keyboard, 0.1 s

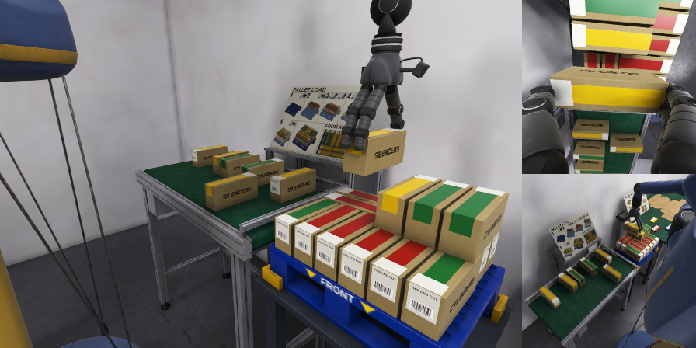R 263 117 648, -1 100 1, -77 0 -64, 152, tips 0 -96 173, 15 96 174, -15 96 174. Base. Camera 372, -1 30 96, 100 2 0

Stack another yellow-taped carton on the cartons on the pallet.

> d2 f2 s3
